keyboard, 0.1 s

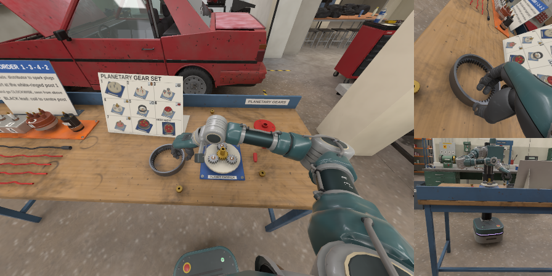R -103 483 329, -13 99 4, -95 -14 27, 24, tips 15 27 124, 23 66 125, 6 66 125, -10 40 66, -21 39 60. Base. Head -9 48. Camera 1390, 0 74 67, 100 0 0

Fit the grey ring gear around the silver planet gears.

> d1 f5 i1 j3
